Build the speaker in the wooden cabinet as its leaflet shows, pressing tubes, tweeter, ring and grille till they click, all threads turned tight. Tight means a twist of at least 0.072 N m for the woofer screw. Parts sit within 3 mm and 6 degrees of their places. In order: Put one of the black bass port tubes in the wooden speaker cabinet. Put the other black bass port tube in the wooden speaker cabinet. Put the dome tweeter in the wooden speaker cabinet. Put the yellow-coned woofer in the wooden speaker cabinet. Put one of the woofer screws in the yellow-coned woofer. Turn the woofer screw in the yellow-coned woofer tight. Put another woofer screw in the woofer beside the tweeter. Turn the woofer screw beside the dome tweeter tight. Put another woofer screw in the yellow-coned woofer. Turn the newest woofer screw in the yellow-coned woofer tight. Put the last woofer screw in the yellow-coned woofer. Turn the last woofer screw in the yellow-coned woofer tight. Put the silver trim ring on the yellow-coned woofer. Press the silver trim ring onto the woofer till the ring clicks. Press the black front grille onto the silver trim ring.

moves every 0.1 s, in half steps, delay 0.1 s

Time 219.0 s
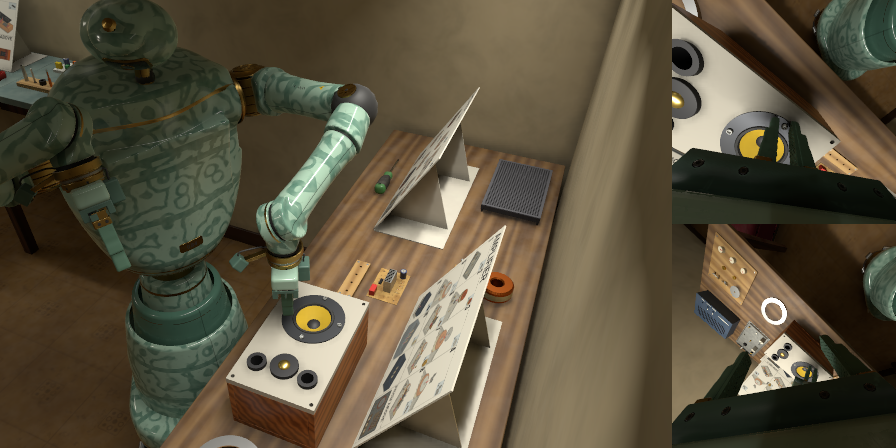C538 R414650418529591469457541581096e338624404 L474707446500600501477500597015e509628506

L500500500500384500500
L500500502500386500500
L500498502498386500500
L500498502498386500500
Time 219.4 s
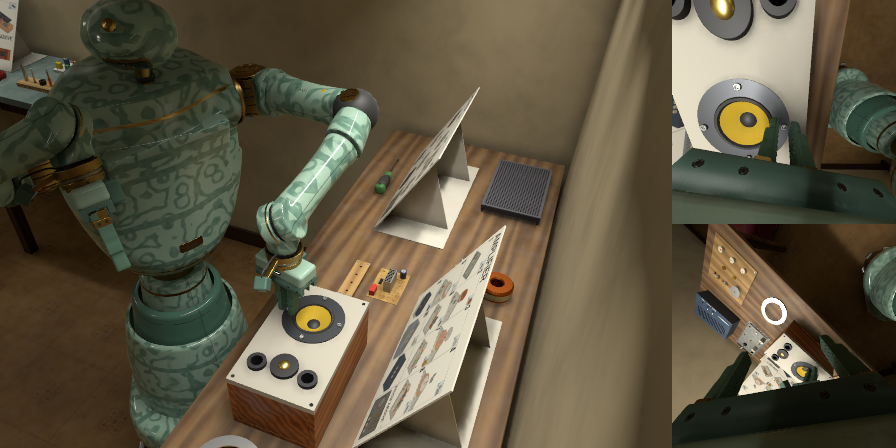C538 R414650418529591469457541581096e338624404 L474706446500600501410500544015e510631507

L500500502500386500500
L500500500500384500500
L500500500500384500500
L498500502500386500500
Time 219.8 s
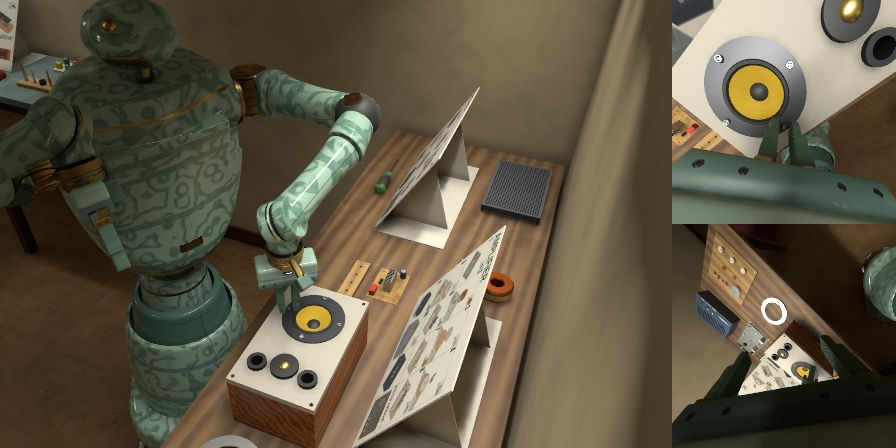C538 R414650418529591469457541581096e338624404 L474706446500600500409500458015e511634507

L500498502500386500500
L500500502500386500500
L500500500500392500500
L500500500500434500500
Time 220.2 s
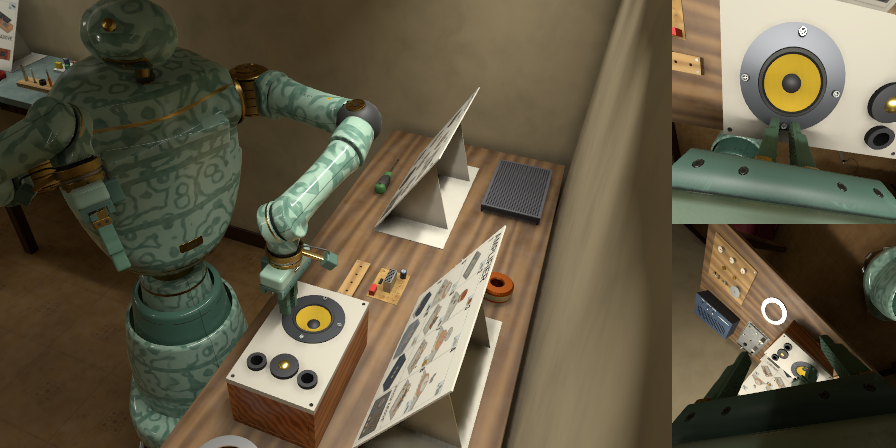C538 R414650418529591469457541581096e338624404 L474706446500600500473501404015e511638507

L500498502500478500500
L500498502
hold
L498500500500500500485
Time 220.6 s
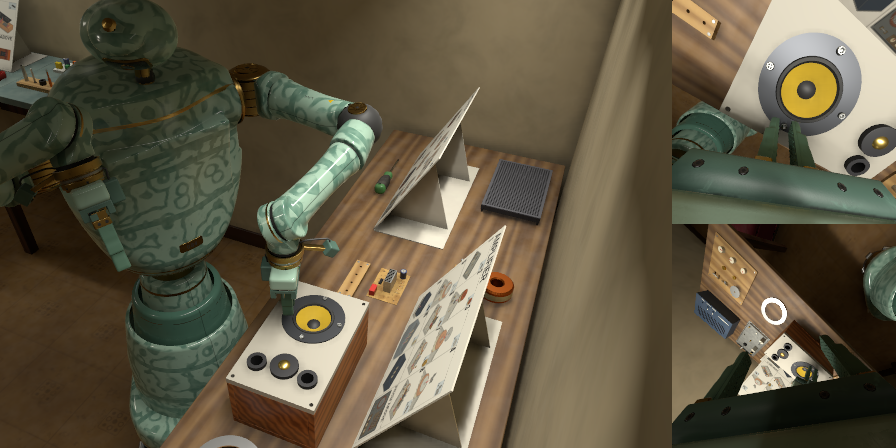C538 R414650418529591469457541581096e338624404 L474706446500600501492501400015e512638508

hold
hold
hold
L500498500500510500500
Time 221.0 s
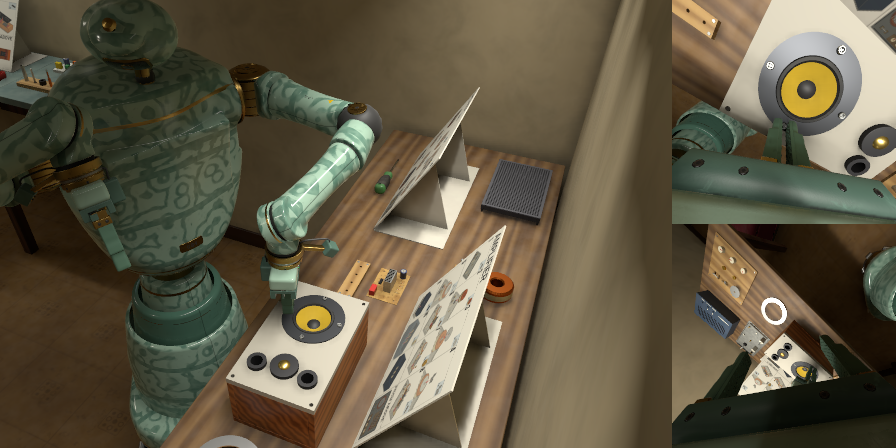C538 R414650418529591469457541581096e338624404 L474706446500600501493501400007e512638507

L500498500500550500500
L500498500500590500500
L500498500498608500500
L500498500498612500500
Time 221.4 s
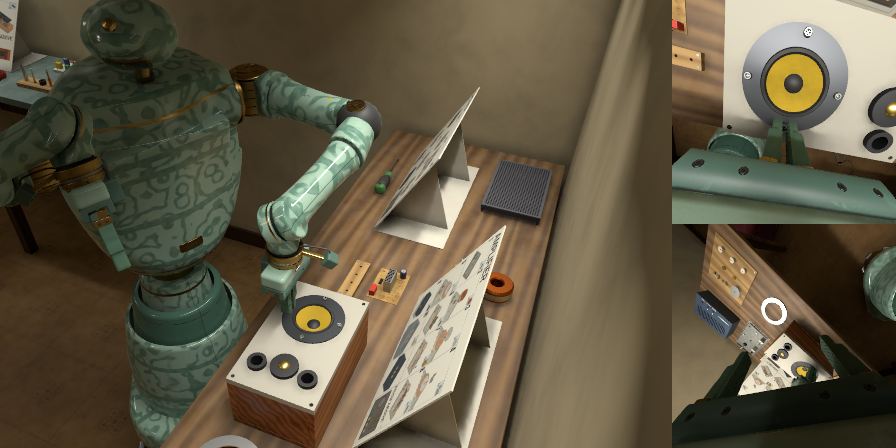C538 R414650418529591469457541581096e338624404 L474706446500600501439500421007e511636507

L500498500500612500500
L500498498500612500500
L498498498498614500500
L498498498498614500500
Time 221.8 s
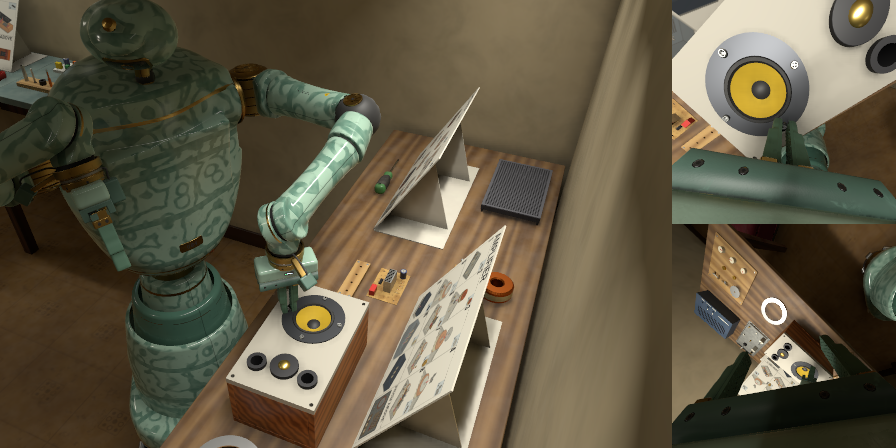C538 R414650419529591469457541581096e338624404 L474707446500600501400500495007e510632507

L498498498498614500500
L498498498498612500500
L498498498498612500500
L498498498498614498500
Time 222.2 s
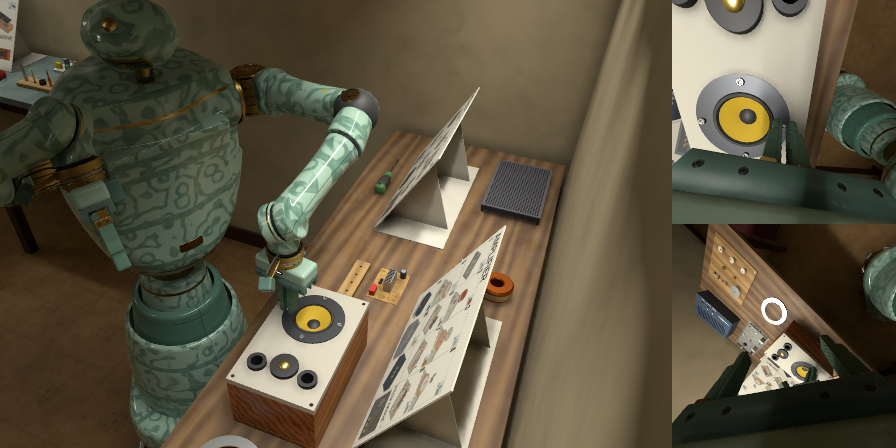C538 R414650419529591469457541581096e338624404 L474707446500600501431499572007e509629506

L498498498498614498500
L498498498500614500500
L500498500500614500500
L502498498498614500500
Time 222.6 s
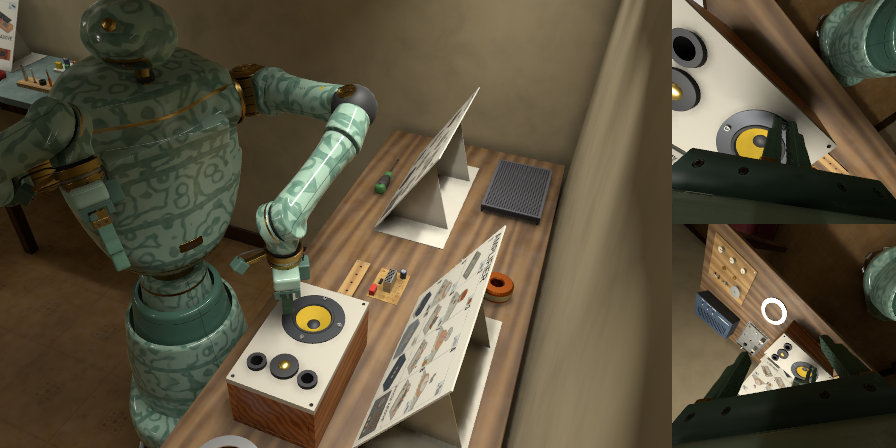C538 R414650419529591469457541581096e338624404 L474707446500600501511499599007e508627506

L500498498498612500500
L500498498500606498500
L500498498500566498500
L498498498498522500510
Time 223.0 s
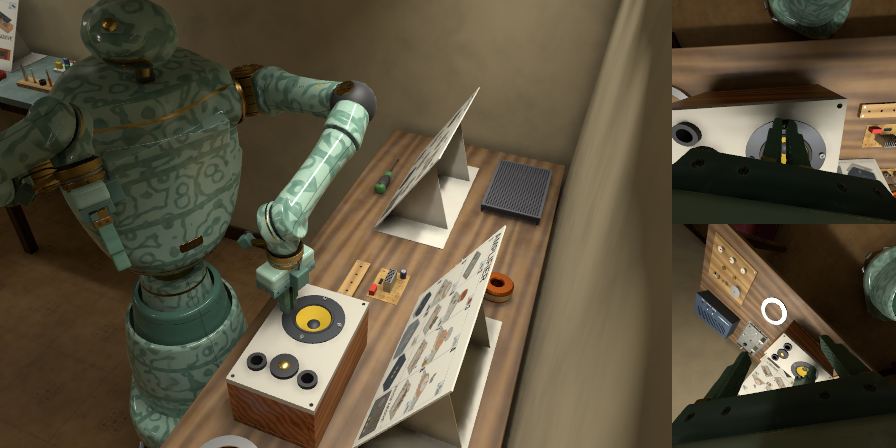C538 R414650418529591469457541581096e338624404 L474707446500600501573499569007e508625506

L498498498498504500507
hold
hold
L500498502500498500486
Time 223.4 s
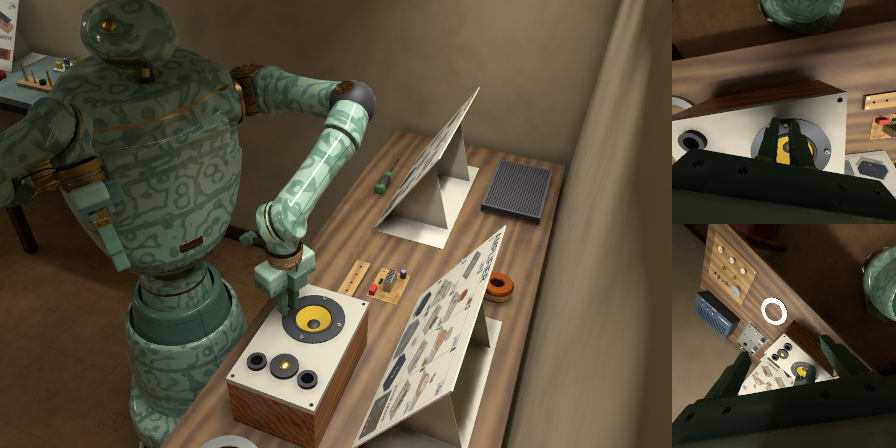C538 R414650418529591469457541581096e338624404 L474707446500600500574500567014e508625505

hold
hold
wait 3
L498498500500508500500
L498498500500516500500
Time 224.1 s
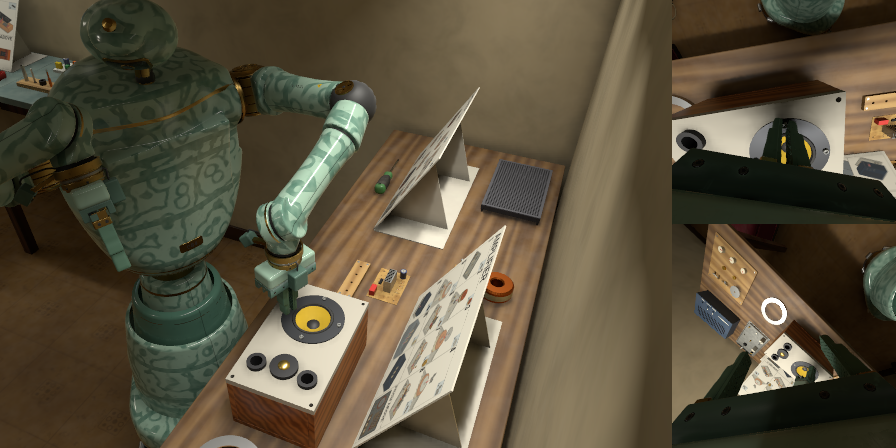C538 R414650418529591469457541581096e338624404 L474707446500600500574499567007e508625506

L500498500500518500500
L500498500500518500500
L500498500500500500500
hold
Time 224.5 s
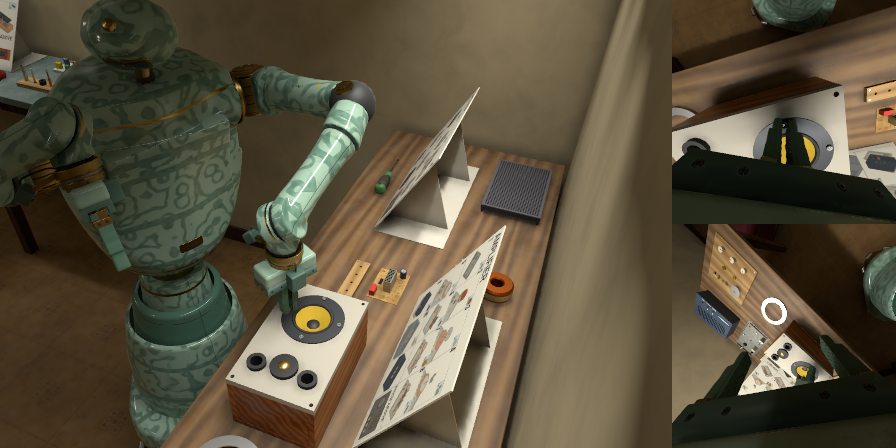C538 R414650418529591469457541581096e338624404 L474707446500600501581499558007e508625505

hold
hold
hold
R515500473502488502493 L498498502500500500511
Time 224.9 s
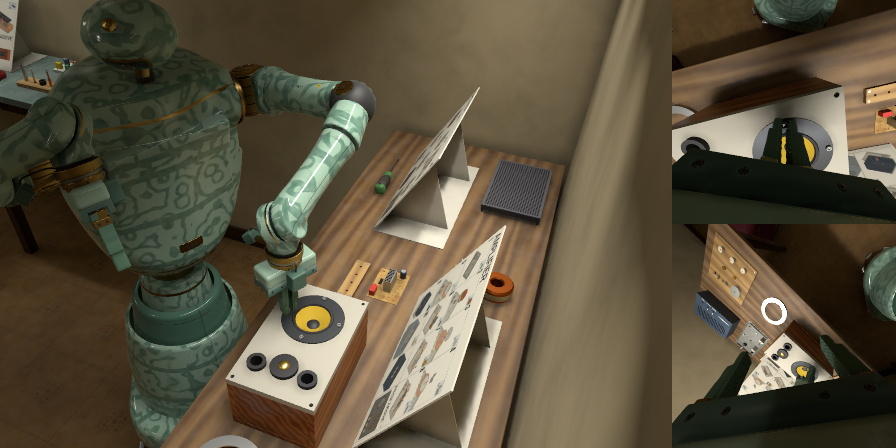C538 R414650418529591469457541581096e338624404 L474707446500600501579499561007e508625505

R531500444506474506484 L498494500498500500500
R542500422508466508500 L500470498490500497500
R551500411508460508490 L502444496480500495500
R553500407506456508500 L502436494466500492500
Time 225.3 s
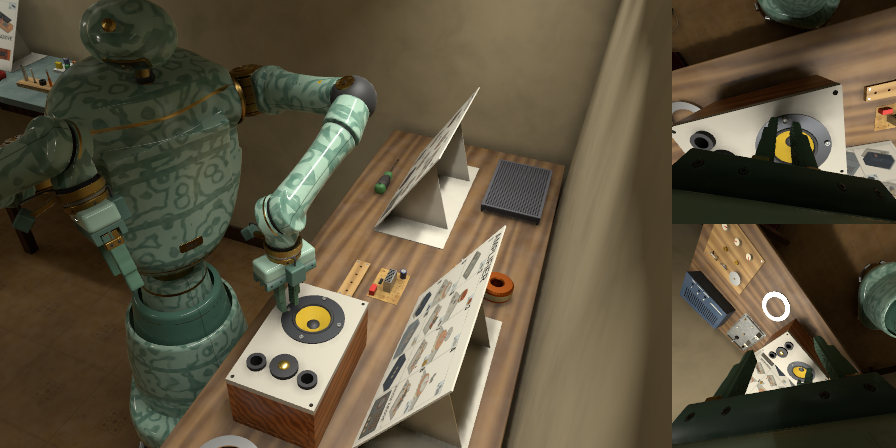C538 R423650402529594482436533570070e341626403 L474700445502600493579502561018e509621509

R551506409505456510493 L503440490452500489500
R542536422503456510500 L501446490452500491500
R531570444499454510494 L500456492462500494500
R518594461497454510500 L498476494478500495500
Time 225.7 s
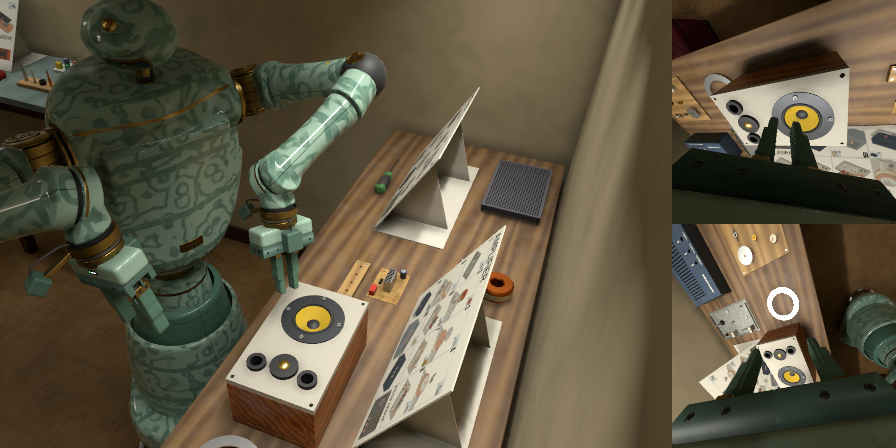C538 R432658385525597494414525544057e351628401 L475689443508592461580517557018e514615519

R511606473497456512495 L498492498
R509612476497458512500
R509612478497458512494
R509612480497456510500
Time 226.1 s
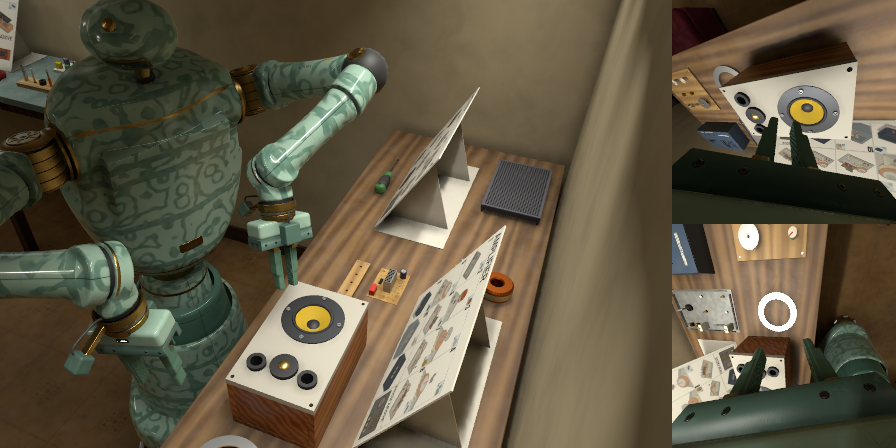C538 R435682379516599500402516513046e357636399 L475688443509590458580518557018e514615519

R509612478497456510495
R509614478497458512500
R509614480497458512497
R509612482495458510500
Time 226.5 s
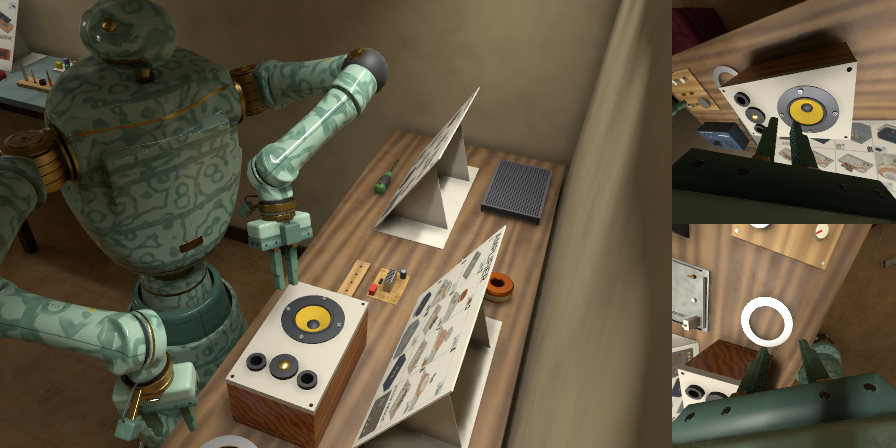C538 R436707374506600503402506481038e366645400 L475688443509590458580518557018e514615519

R505610486495460510500
R500598492496470508500
R500578498496482504500
R500544502498492500500
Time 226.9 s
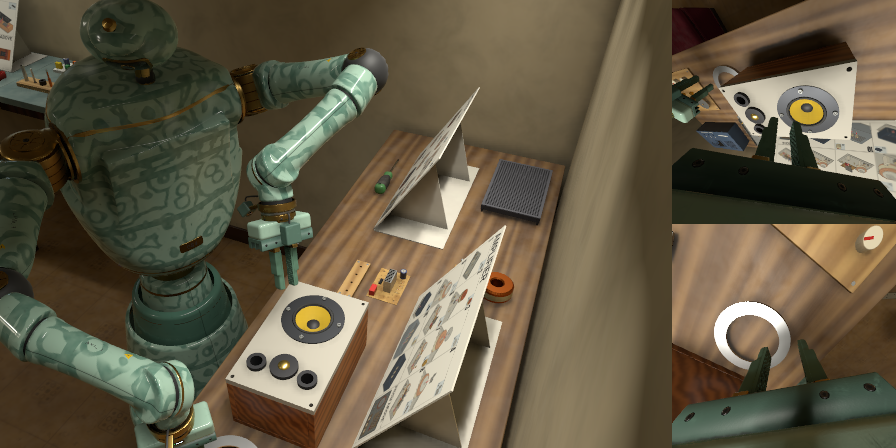C538 R437728372499600501409500459038e374655402 L475688443509590458580518557018e514615519

R500514502
hold
hold
hold
hold
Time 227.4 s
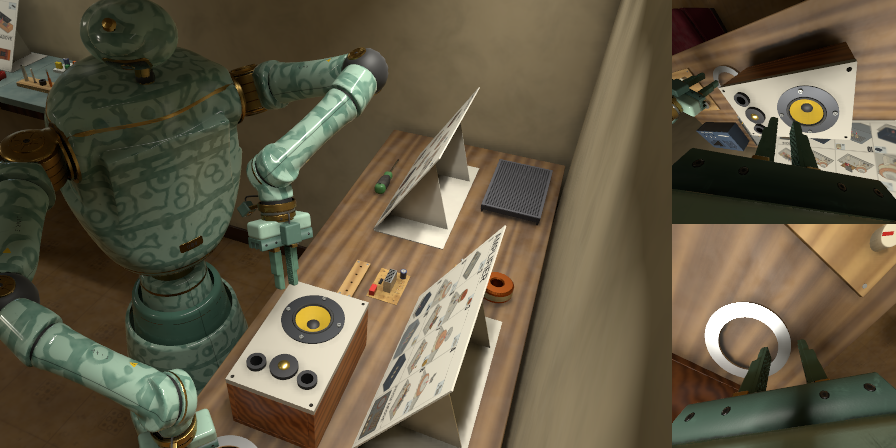C538 R437730372500600501409500458038e374656402 L475688443509590458580518557018e514615519

hold
R502512496
R504524492498500500497
R502528496
R500524500
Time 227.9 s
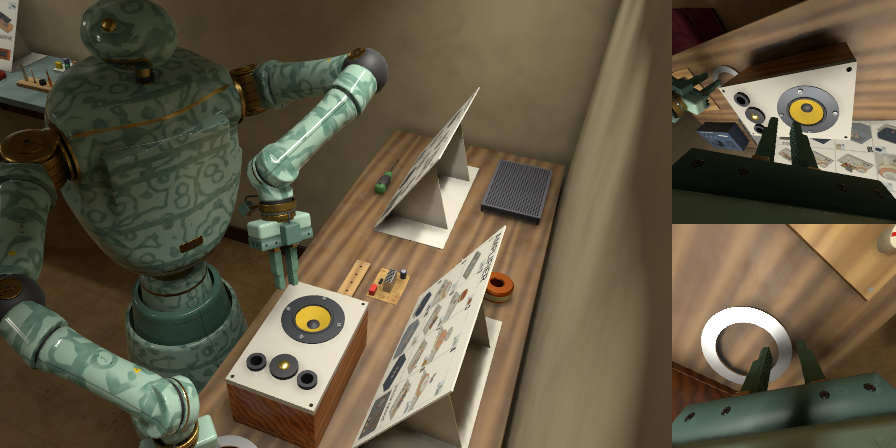C538 R438735371500600500409500458035e376659403 L475688443509590458580518557018e514615519

R500518500
R500514500
hold
hold
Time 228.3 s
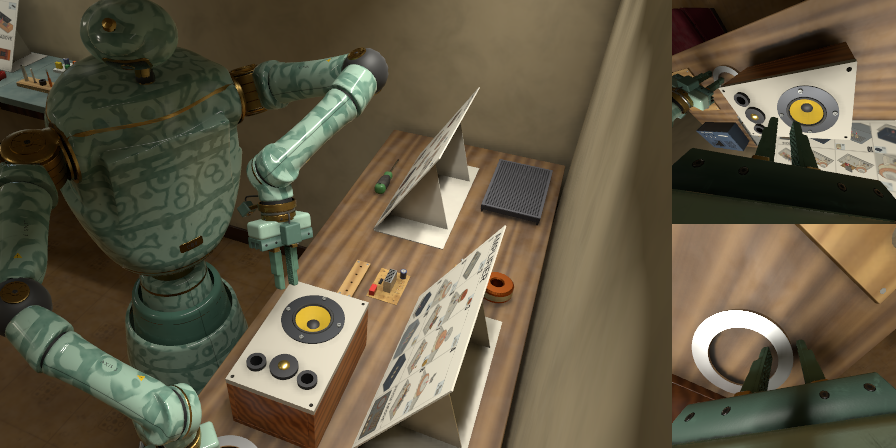C538 R438738371500600500409500458035e377660404 L475688443509590458580518557018e514615519

R498498502500500500473
hold
R500498500
hold
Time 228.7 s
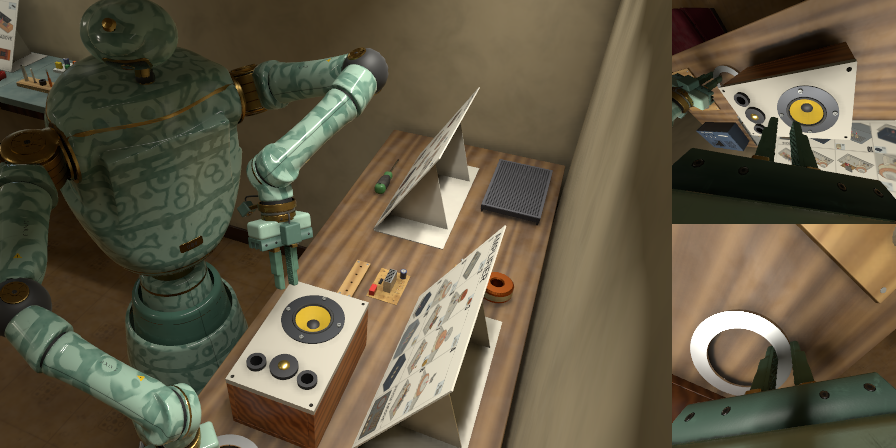C538 R438738371500600500409500458019e377660404 L475688443509590458580518557018e514615519

hold
hold
R500468500 L505480518
R500436500 L512460535500500498500
R498410502500502500500 L517444549502498496500
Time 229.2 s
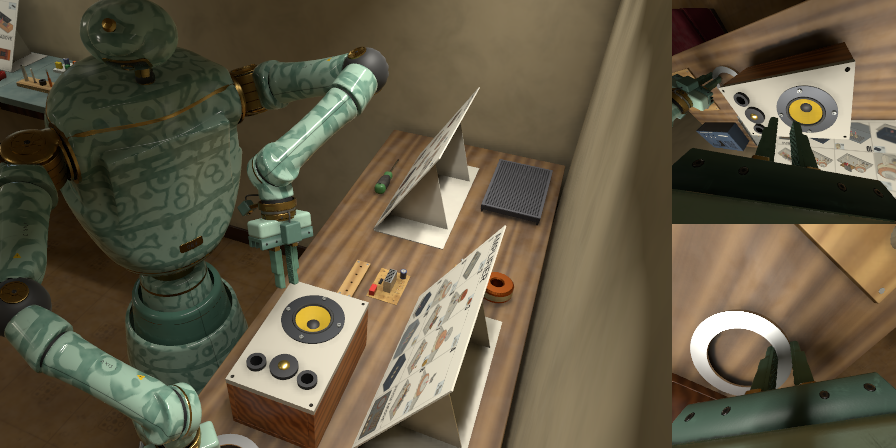C538 R438733371500600500409500458019e376657403 L476685445510590458580518557018e515612524

R500396504500506500500 L521436557502498496500
R504392508500508500500 L521432561502498496500
R509392519502510502500 L523430563502498496500
R515392527502510502500 L523430563502498496500
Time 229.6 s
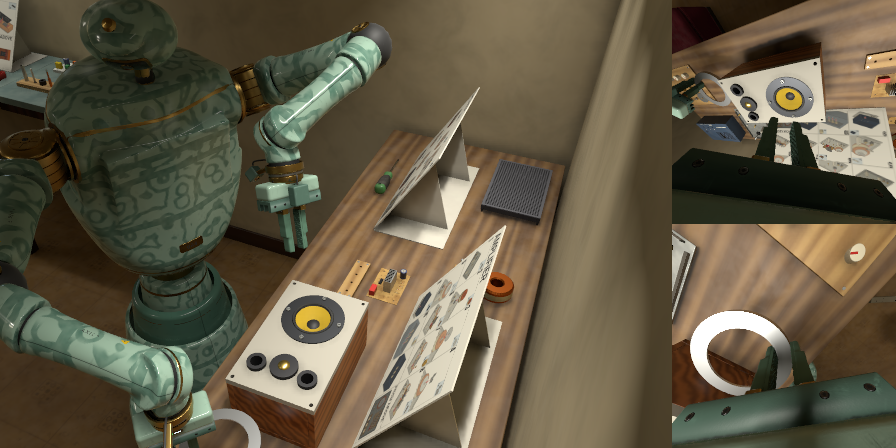C538 R438711372500600499407500462019e372644401 L481671457513590459580515558018e517604539

R518396533500510500500 L521432561502498496500
R526412545500510500500 L519442553
R533432562502510502500 L514454541502498498500
R542462578502510502500 L509474523
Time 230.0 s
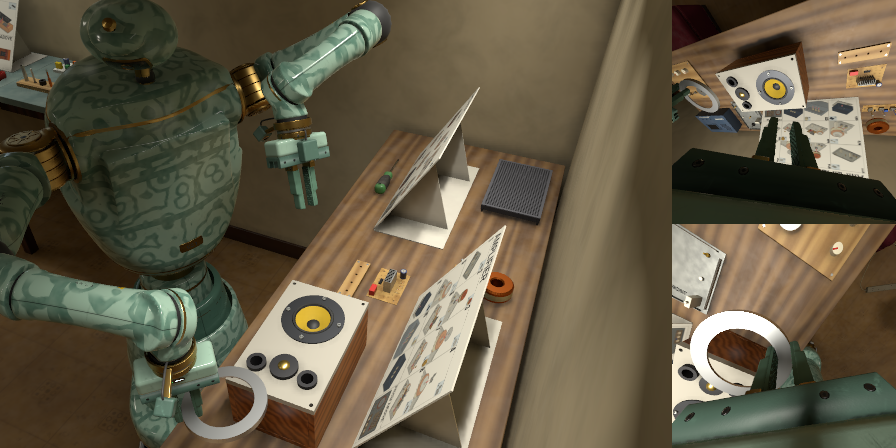C538 R443691381500600499405500470019e375634401 L486657469516590460579512559018e517600553

R549488591502510500500
R551498595502510500500
R551498595500510500500
R551498597500510500500
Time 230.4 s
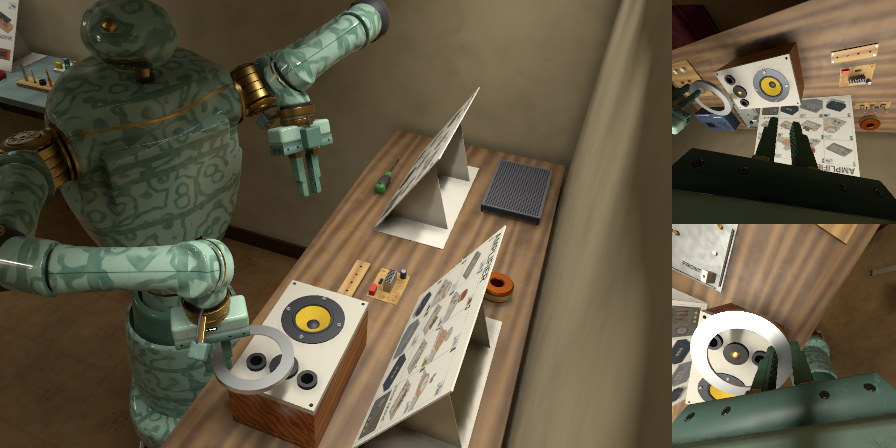C538 R454688401499600500403499477019e384634404 L486656471516591461579512560018e517600554

R551498597502508500500
R551500595502508500500
R551504595500510498500
R547522589500510498500
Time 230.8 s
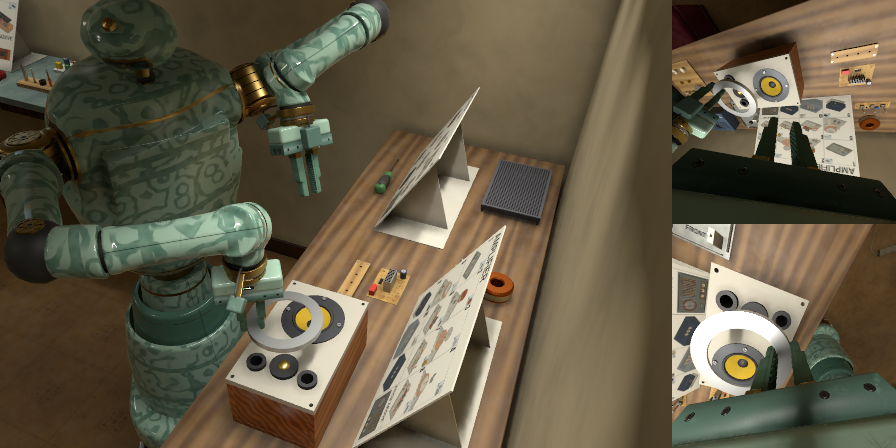C538 R466688422499600500401499485019e397635410 L486655471517591461579512560018e517600554

R542542578502510500500
R529556556502508500500
R516556533500504498500
R505536514
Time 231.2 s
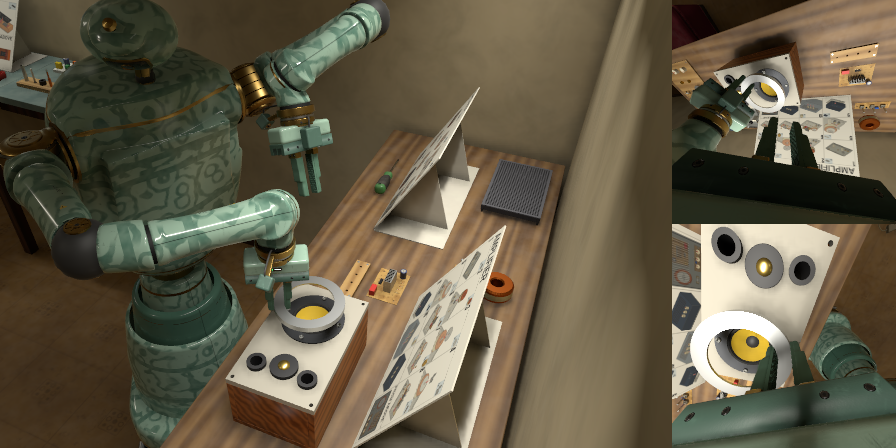C538 R474698437499600500400499491019e406643415 L487656471516591461579512560018e517600554

hold
hold
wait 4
R500500500
R500504496
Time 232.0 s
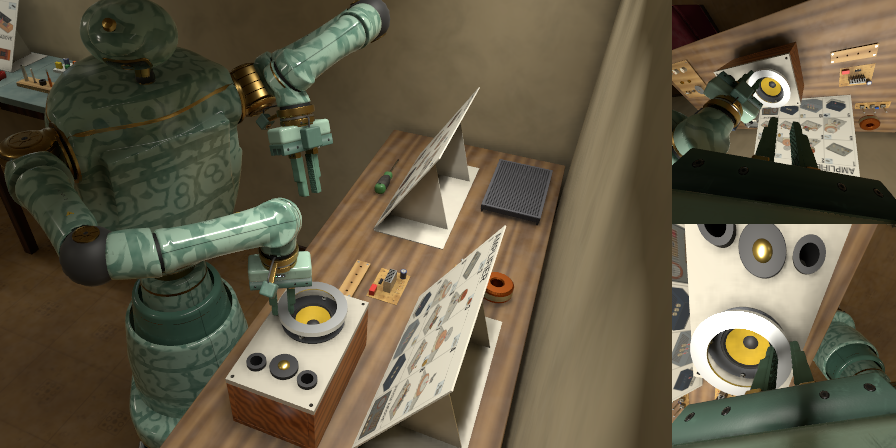C538 R475701437500600500400500491019e406644415 L486655471516591461579512560018e517600554

R500506496
R500506494498500500500
R500508496
R500508500
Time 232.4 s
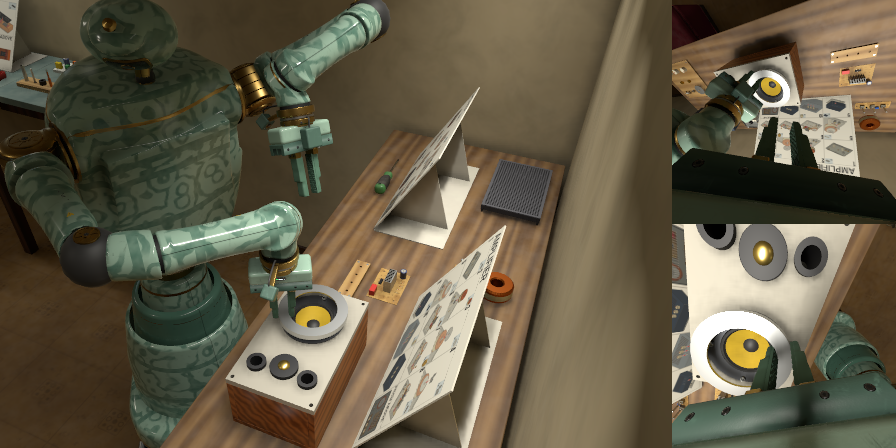C538 R475702436500600499400500491019e406645415 L486655471516591461579512560018e517600554

R498508500
R498506500
R500506500
R500506500
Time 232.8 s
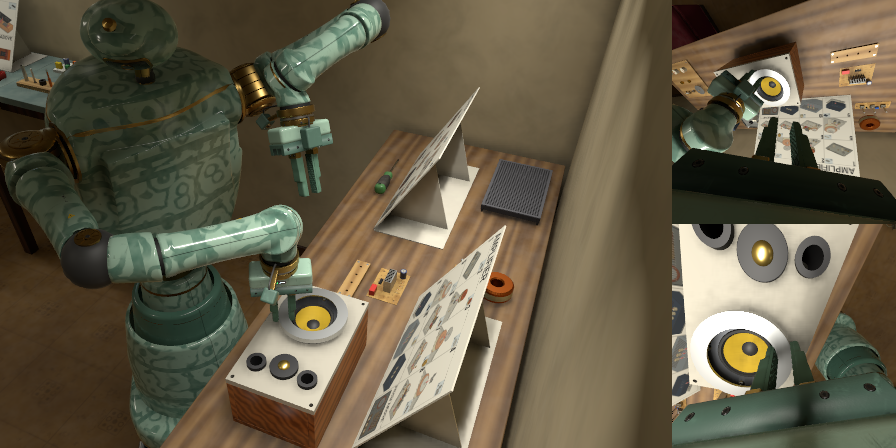C538 R475704436500600499400500491019e406646415 L486655471516591461579512560018e517600554

R498504502
R498504502
R500502500
hold
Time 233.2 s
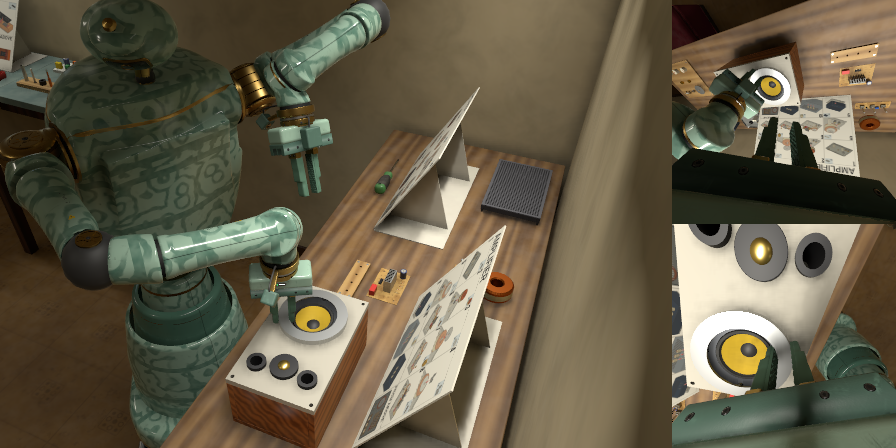C538 R475706436500600499400500491019e406646415 L486655471516591461579512560018e517600554

hold
hold
R498498502500500500514
R498498504
hold
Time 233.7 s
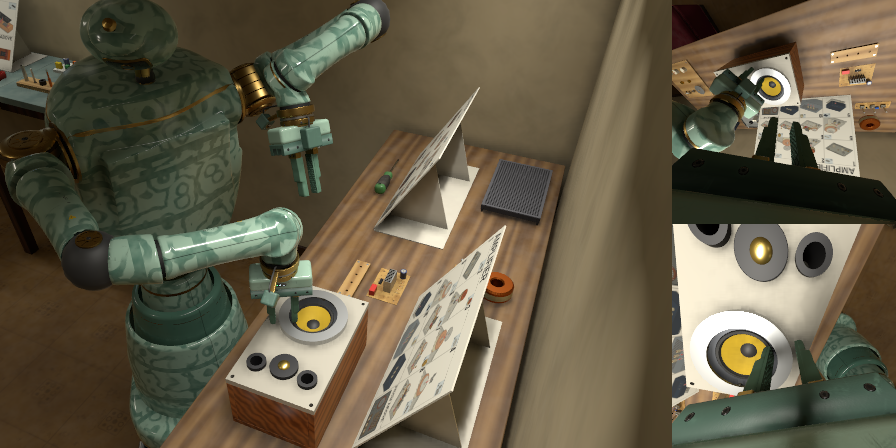C538 R475705436500600499400500491033e406646415 L486655471516591461579512560018e517600554

R500496502
R500484502
R502474502500500500528
R518480503
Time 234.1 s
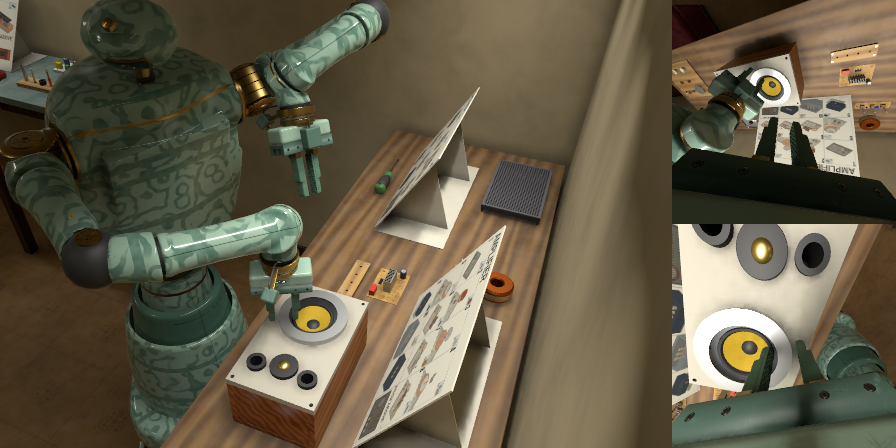C538 R475703437500600499400500491061e406644415 L486655471516591461579512560018e517600554

R538488504500500500526
R548496505
R550500505498500498516
R542500504
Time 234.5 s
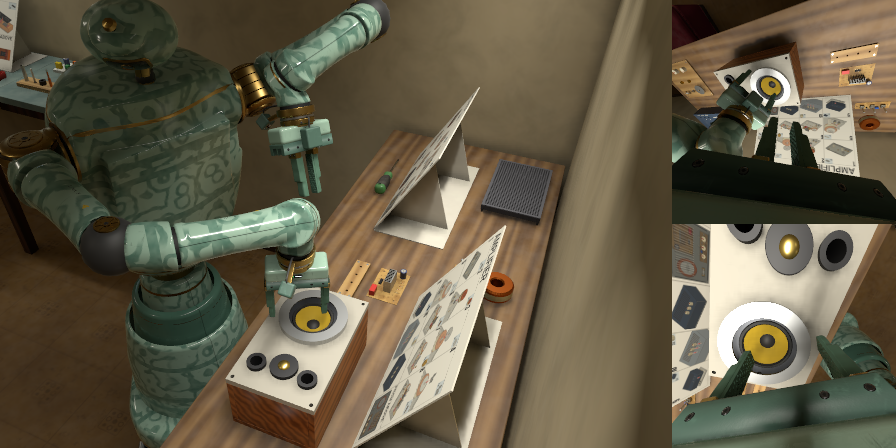C538 R485701437500600499400500491103e414643422 L486656471517591461579512560018e517600554

R532500504
R518502501
R504506500
R498508500
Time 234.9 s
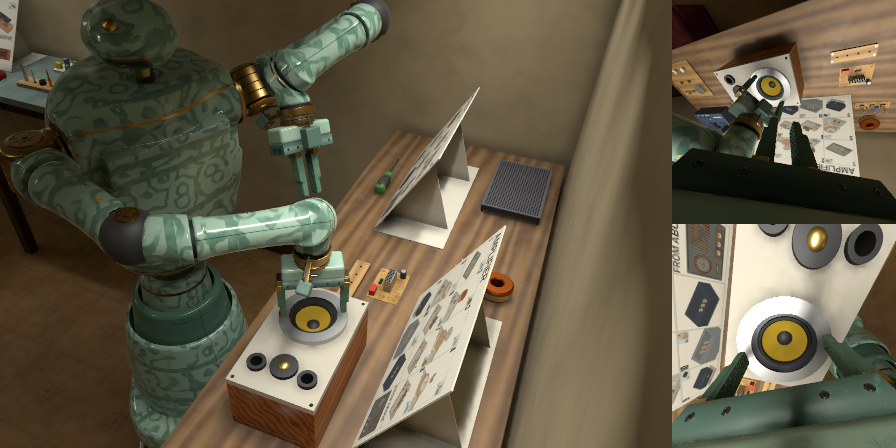C538 R489702438500600499400500491103e418644426 L486655471517591461579512560018e517600554

R498510500
R500510500
R500510500
R500510500
